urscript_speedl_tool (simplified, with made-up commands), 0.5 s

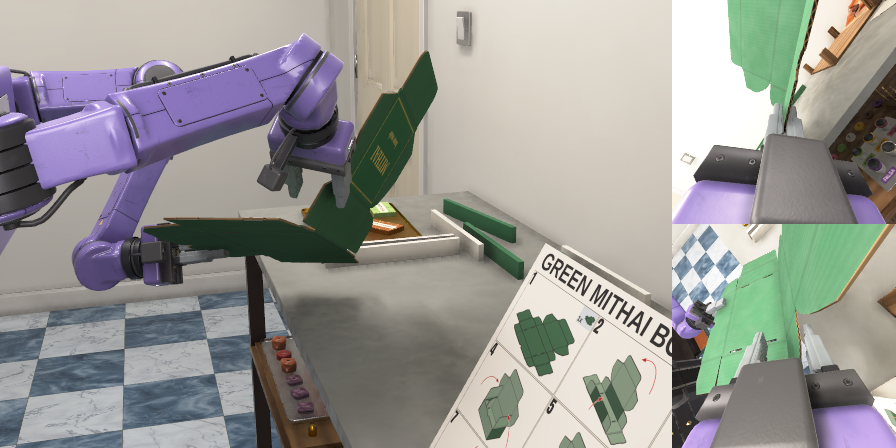R -29 254 1053, 5 76 65, 95 17 -27, 53. L -197 397 1267, 98 -14 -14, 7 90 -42, 7. Base. Camera 539, -1 27 96, 100 3 0

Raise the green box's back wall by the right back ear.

right: speedl(in_tool([-0.001, 0.000, -0.119, 0.00, 0.00, 0.00]), a=5)
right: rq_move(92)
left: speedl(in_tool([0.000, 0.000, 0.000, 0.00, 0.00, 0.00]), a=5)
left: rq_move(255)
set_base([0.000, 0.000, 0.000])
